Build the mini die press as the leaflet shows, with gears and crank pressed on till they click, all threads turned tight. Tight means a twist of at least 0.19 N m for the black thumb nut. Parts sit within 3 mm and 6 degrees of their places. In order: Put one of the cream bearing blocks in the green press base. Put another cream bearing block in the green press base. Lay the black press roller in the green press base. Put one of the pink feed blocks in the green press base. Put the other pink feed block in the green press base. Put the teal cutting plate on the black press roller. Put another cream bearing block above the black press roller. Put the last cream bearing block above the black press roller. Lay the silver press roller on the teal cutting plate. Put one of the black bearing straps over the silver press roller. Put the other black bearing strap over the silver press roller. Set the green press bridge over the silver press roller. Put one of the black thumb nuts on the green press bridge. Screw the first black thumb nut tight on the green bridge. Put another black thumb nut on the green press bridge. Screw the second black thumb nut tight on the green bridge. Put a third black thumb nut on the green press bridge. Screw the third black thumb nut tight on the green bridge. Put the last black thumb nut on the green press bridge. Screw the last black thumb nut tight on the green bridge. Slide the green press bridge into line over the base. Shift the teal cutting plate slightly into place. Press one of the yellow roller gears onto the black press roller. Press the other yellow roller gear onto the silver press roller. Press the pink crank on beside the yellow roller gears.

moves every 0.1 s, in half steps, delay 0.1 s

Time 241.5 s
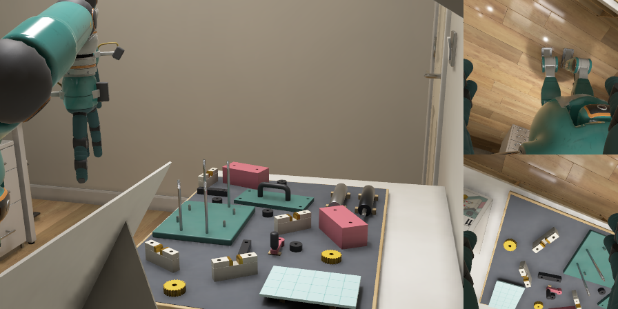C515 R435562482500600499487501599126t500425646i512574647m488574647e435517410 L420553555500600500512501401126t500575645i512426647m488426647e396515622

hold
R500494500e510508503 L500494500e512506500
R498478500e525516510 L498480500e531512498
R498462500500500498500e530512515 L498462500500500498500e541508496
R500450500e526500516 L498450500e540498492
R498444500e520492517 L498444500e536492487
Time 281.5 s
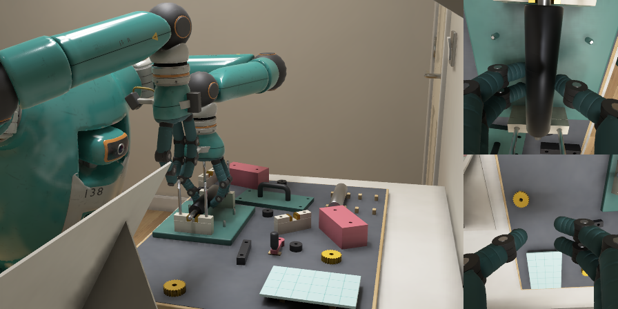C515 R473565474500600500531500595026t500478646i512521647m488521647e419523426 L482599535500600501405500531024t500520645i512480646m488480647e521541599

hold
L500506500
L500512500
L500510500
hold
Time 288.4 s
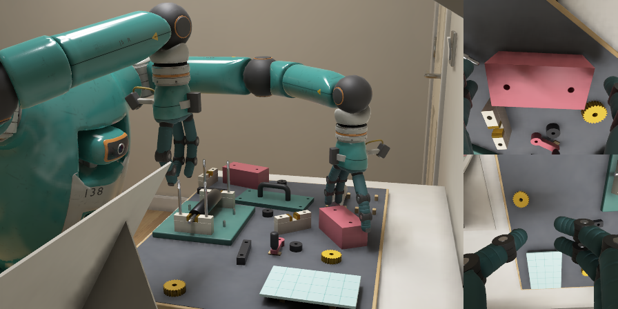C515 R473565474500600500531500595026t500478646i512521647m488521647e419522426 L554601514500600501523501403126t500574645i512427646m488427647e517541578

L500516500
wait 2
Lt500496500i500505500m500504500
Lt500495500m500505500
Lt500495500i500505500m500505500
Lt500496500i500505500m500504500
Lt500497500i500505500m500505500
Lt500497500i500505500m500504500
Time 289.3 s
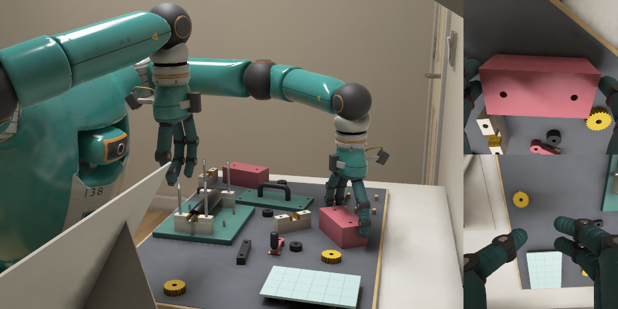C515 R473565474500600500531500595026t500478646i512521647m488521647e419522426 L554603514500600501523501403115t500567646i512436647m488435647e517542578

Lt500497500i500504500m500504500
Lt500497500i500505500m500504500
Lt500497500i500499500m500504500
Lt500501500m500504500
Lt500496501i500505501
Lt500484502i500515501m500512501
Lt500471502i500523501m500520502
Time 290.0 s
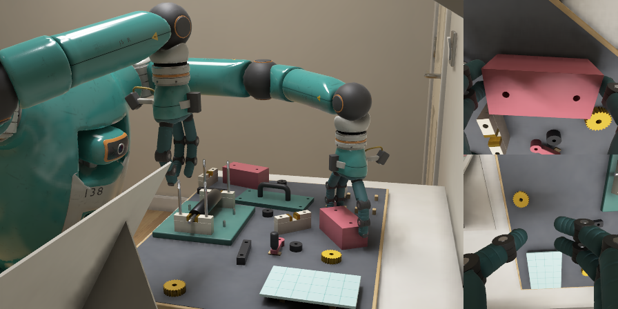C515 R473565474500600500531500595026t500478646i512521647m488521647e419522426 L554603514500600501523501403105t500563646i512441647m488441647e517542578

Lt500469501i500523501m500523502
Lt500468500i500525501m500524501
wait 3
L500476500
L500448500
L496420500498502501500
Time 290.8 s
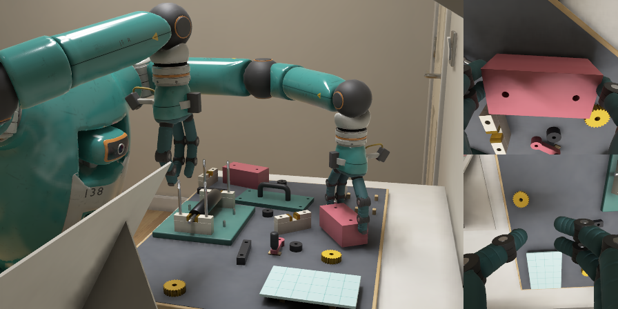C515 R474565474500600500531500595026t500478646i512521647m488521647e419522426 L554598514500600501523501403104t500562646i512441647m488441647e517540578

L486412504500504500500
L459428512500512500500
L425460519500520500500
L409488527501524502500e513486562
L401504528501528502500
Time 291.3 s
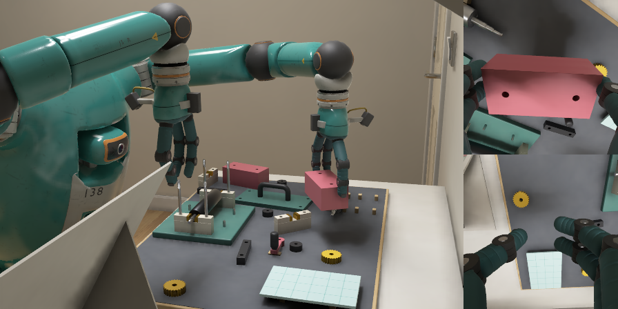C515 R473565474500600500531500595026t500478646i512521647m488521647e419523426 L543584517501600500513500401104t500562646i512441647m488441647e518533586

L399510529501528502500
L398512527501528502500
L398510527501528502500
L400510526499528503500
L404510527499526503500
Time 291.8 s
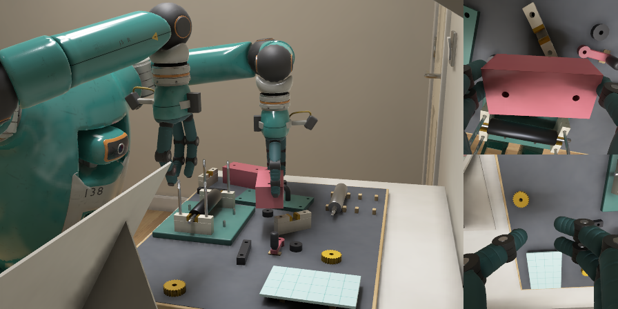C515 R473565474500600500531500595026t500478646i512521647m488521647e419522426 L513586526501600500484500401104t500562646i512441647m488441647e520532600

L411510526501524502500
L431508518501520502500
L452504511501514502500
L477502506
L492500502501502502500
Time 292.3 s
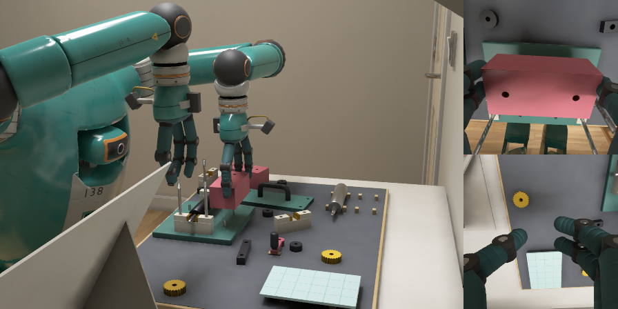C515 R473565474500600500531500595026t500478646i512521647m488521647e419522426 L497588531501600500469501405104t500562646i512441647m488441647e520533601

L500500500
hold
L502502499
L502512499e500498500
L500524500
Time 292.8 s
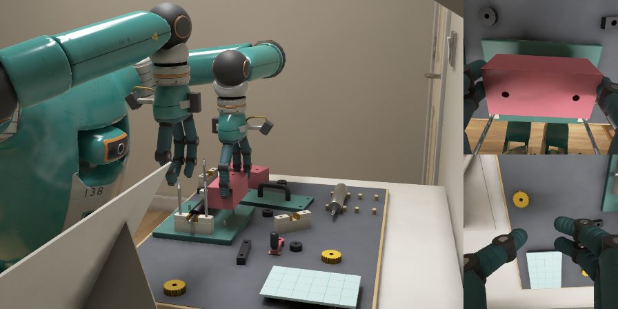C515 R473565474500600500531500595026t500478646i512521647m488521647e419523426 L497589531500600501469501405104t500562646i512441647m488441647e520533601

L501528502500498500500
L502528499501498502500
L502524499
L500520500
L498516501
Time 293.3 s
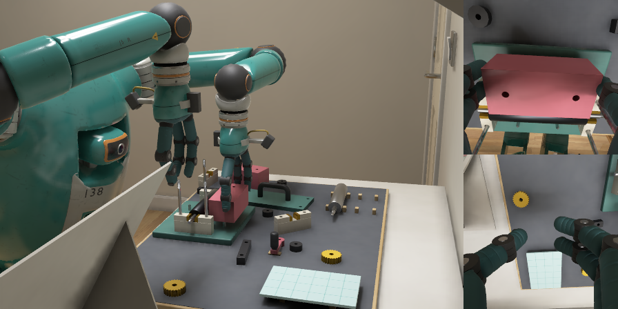C515 R473565474500600500531500595026t500478646i512521647m488521647e419523426 L497595531499600501470501405104t500562646i512441647m488441647e521536601

L498514501
L500508500
hold
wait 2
L500504500
L500510500
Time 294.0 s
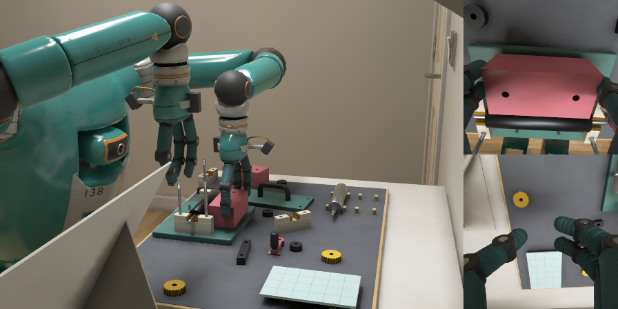C515 R473565474500600500531500595026t500478646i512521647m488521647e419523426 L497598531499600501470501405104t500562646i512441647m488441647e521538601

L500510500
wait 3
L500500500t500484501i500513501m500512501
Lt500499500i500500501m500500501
Lt500501500i500498500m500498500
Lt500502500i500497500m500497500
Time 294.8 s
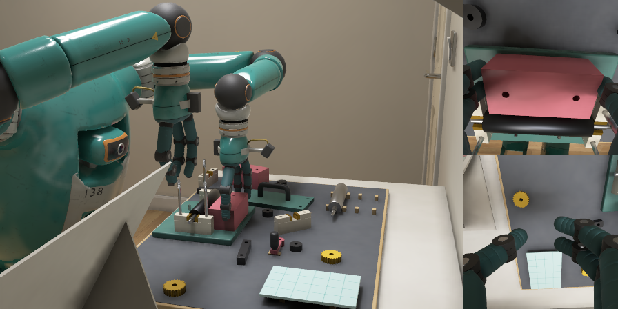C515 R473565474500600500531500595026t500478646i512521647m488521647e419523426 L497600531499600501470501405108t500564645i512439647m488438647e521539601

Lt500503500i500497500m500497500
Lt500507500i500493500m500493500
Lt500506500
Lt500503500
hold
hold
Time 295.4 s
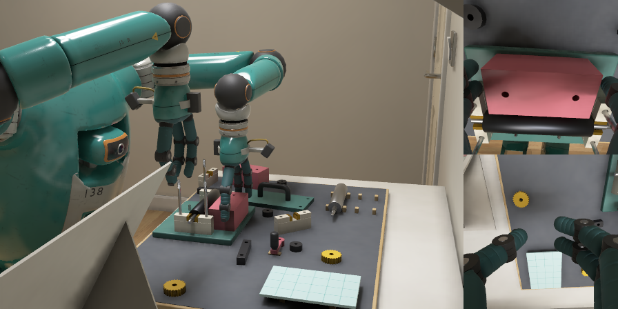C515 R473565474500600500531500595026t500478646i512521647m488521647e419523426 L497600531499600501470501405122t500570645i512431647m488431647e521539601

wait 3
Le498476496
Le497450497
L502498499499500498500e494440496
Le492446493
Le490444493
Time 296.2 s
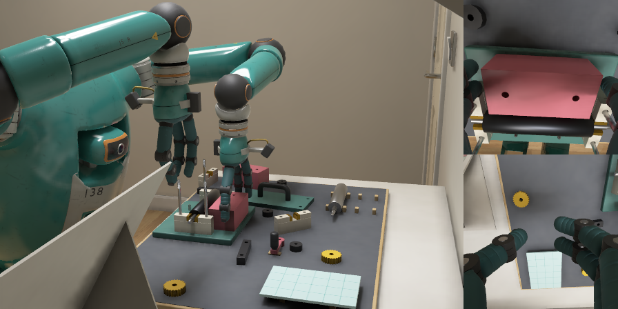C515 R473565474500600500531500595026t500478646i512521647m488521647e419522426 L497600531499600501470501405122t500570645i512431647m488431647e520531600

Le489448490
hold
Le497486499
hold
hold
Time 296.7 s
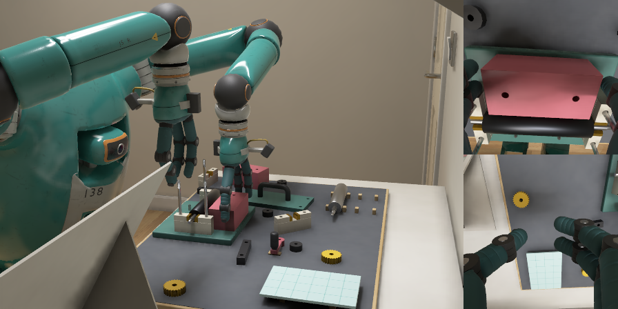C515 R473565474500600500531500595026t500478646i512521647m488521647e419523426 L497600531499600501470501405122t500570645i512431647m488431647e518520599

hold
R519512493t500493500i500507500m500507500 L500474500
R542524487t500485500i500515500m500515500 L499448498
R564536481t500478500i500522500m500522500 L499430498
R577544476t500475500i500526500m500526500 L500422500
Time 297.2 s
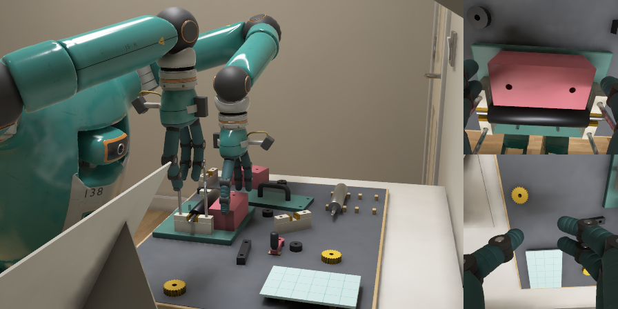C515 R478567473500600500531500595039t500471646i512527647m488527647e421524426 L497594531500600501470501405122t500570645i512431647m488431647e517517600

R582548473t500473500i500527500m500527500 L500416500
R585548474t500478500i500526499m500526499 L501414502500502500500
R585548474t500483499m500517499e548520528 L501420513500510500500e484460523
R587550473i500509499 L503434525501518502500t500504500i500496500m500496500
R587548473 L504464538501526502500
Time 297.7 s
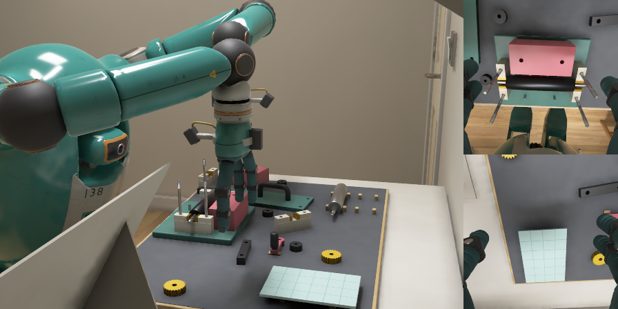C515 R499580466499600501531500595112t500435646i512565647m488565647e434532432 L497573532500600501467501406122t500570645i512431647m488431647e514508604

R585548474497500499500 L507490548500534500500
R582544473 L506502552500536500500
R575540476 L505504553500536500500
R558532482 L504504551500538500500
R541522488 L506504550501538502500
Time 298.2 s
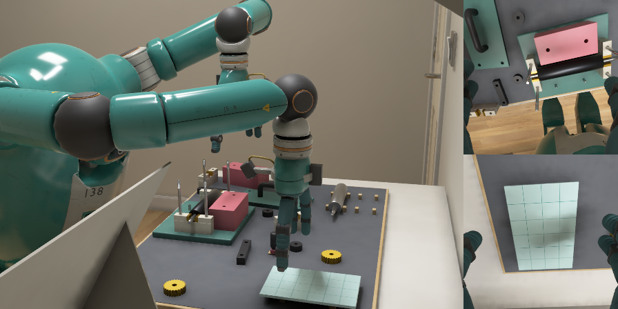C515 R523593458499600500531500595120t500431645i512568647m488567647e451539447 L499568545500600501438500422126t500575645i512427647m488427647e513509620

R522510494 L506502550501536502500
L506504550500536500500
L506504550500538500500
L506504550500538500500
L506502550500536500500e478504552
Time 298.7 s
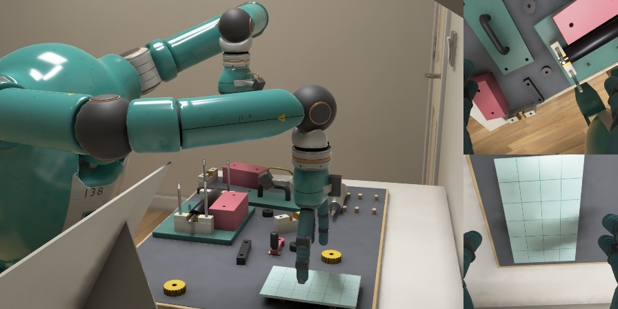C515 R527595457500600500530500595120t500431645i512568647m488567647e453540449 L500569557500600500416500445126t500575645i512427647m488427647e510511631

L506502552500536500500e475504551
L506504552500536500500e473506552
L506504552500538500500
L506504550501538502500
L506502550501536502500
